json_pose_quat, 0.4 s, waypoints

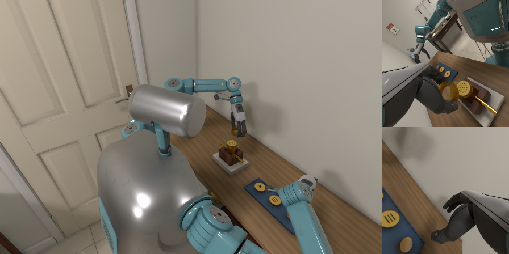R 519 -273 967, 33 -2 -94, 93 18 32, 65, tips 15 7 125, 21 87 125, 4 86 125. L 546 122 1014, 0 0 -100, 31 95 0, 50, tips 15 -14 124, 22 -78 125, 4 -80 125. Base. Camera -109 -479 1676, 44 68 -59, 83 -56 -3
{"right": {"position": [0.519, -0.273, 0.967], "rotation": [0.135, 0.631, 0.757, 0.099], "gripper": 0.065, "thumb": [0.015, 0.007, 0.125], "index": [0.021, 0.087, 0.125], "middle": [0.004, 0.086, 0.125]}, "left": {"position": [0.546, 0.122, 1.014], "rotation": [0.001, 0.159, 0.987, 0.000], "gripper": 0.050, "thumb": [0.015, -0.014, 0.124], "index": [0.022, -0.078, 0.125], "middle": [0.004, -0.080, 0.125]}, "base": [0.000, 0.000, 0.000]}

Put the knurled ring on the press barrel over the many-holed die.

{"right": {"index": [0.021, 0.086, 0.125]}, "left": {"position": [0.516, 0.118, 0.989], "gripper": 0.035, "thumb": [0.017, -0.048, 0.116], "index": [0.020, -0.055, 0.120], "middle": [0.004, -0.068, 0.123]}}
